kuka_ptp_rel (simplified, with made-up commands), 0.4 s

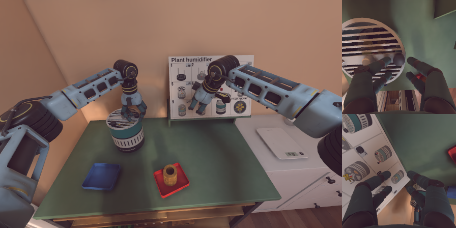R joints 102 6 -94 58 -85 66 58, 632 55 1086, 37 31 -88, -93 14 -34, 32, tips 19 -24 131, 19 24 131, -19 24 131, -19 -24 131. L joints 86 48 -77 74 -95 99 -49, 560 321 1017, 0 0 -100, 28 -96 0, 32, tips 19 24 131, 19 -24 131, -19 -23 131, -19 24 131. Torso joints 713. Base. Head 16 39. Camera 137 26 1425, 75 22 -63, 28 -96 0

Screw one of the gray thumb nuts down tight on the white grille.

R: PTP_REL {A1 0.05, A2 -0.04, A3 0.03, A4 -0.06, A5 0.03, A6 0.06, A7 -0.02}
L: PTP_REL {A1 1.48, A2 -3.48, A3 -1.88, A4 -4.36, A5 0.30, A6 -0.50, A7 48.07}
